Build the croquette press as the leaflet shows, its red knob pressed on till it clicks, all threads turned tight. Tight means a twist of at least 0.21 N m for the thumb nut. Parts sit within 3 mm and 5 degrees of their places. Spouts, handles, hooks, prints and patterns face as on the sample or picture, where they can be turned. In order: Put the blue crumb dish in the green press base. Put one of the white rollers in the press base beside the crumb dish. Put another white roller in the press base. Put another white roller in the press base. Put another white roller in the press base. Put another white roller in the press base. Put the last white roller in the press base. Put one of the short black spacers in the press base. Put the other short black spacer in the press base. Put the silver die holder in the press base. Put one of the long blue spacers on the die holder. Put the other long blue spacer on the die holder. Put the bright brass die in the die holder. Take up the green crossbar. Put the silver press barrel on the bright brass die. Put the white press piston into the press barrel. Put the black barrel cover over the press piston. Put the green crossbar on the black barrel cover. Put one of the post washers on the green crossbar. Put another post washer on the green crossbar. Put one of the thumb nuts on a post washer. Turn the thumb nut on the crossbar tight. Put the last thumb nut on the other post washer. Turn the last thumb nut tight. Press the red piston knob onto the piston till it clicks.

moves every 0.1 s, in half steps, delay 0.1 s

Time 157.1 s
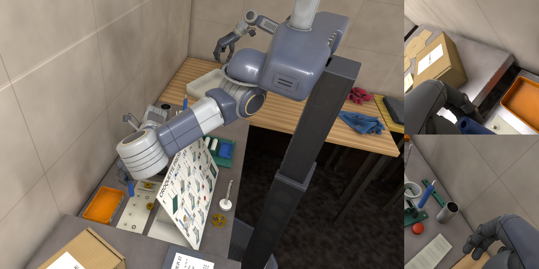C540 R544652577500600500403500478027t515526624i524568626m506568625r490540566l478539560e635615550 L455689410499600500561501579010t515466623i524441625m506441624r490458556l478458551e476612360

L493424567500536503500e470458532
L497428573500536503500e471464538
L501432577500536500500e471466544
L507436579500536500500e472466552
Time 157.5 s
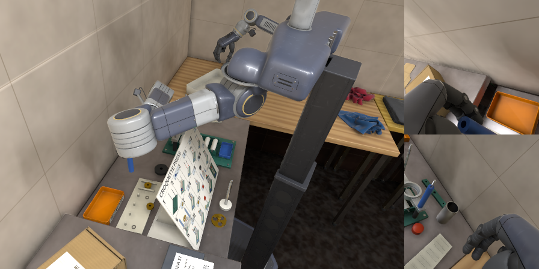C540 R544653577500600500403500478027t515526624i524568626m506568625r490540566l478539560e635615550 L454672426498600499581502559010t515466623i524441625m506441624r490458556l478458551e469603369

L516442581500536503500e473466558
Re500500500 L523448585502536501500e475450568
L533456585502534501500e478452576
L542462584502534501500e482472574
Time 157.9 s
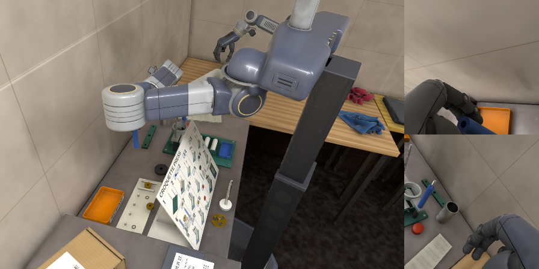C540 R544652577500600500403500478027t515526624i524568626m506568625r490540566l478539560e635615550 L458660445497600500594503535010t515466623i524441625m506441624r490458556l478458551e464594383

L549468585502536501500e485486571
L553474583502536501500e490486575
L558478580502536501500
L558476580502536501500
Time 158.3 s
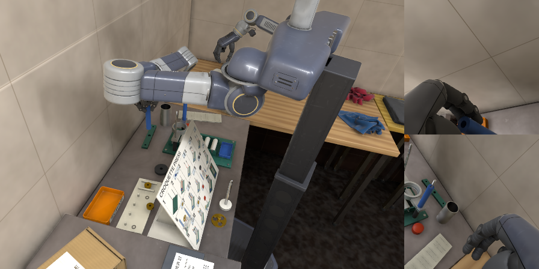C540 R544653577500600500403500478027t515526624i524568626m506568625r490540566l478539560e635615550 L469653464496600501600504508010t515466623i524441625m506441624r490458556l478458551e461591400

L560480578502536501500e502494575
L561484580502536501500e507494576
L562490578502536501500e512494576
L561498574503534500500e513500566
